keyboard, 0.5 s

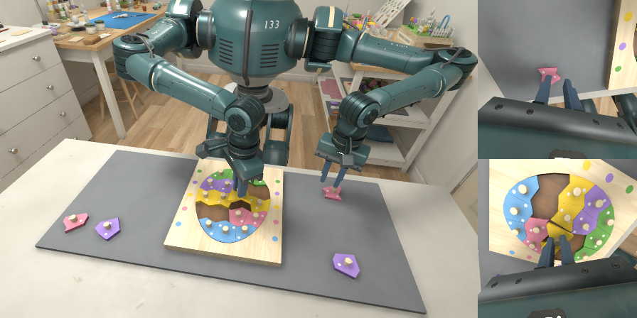R 19 452 419, -1 100 1, -44 -1 90, 12. L 259 460 468, -1 100 0, -85 -1 52, 24. Base. Camera 529, 2 65 76, 100 -4 0

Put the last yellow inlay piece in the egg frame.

R> d3 f15 e1 x12 L> d18 f10 w3 e3
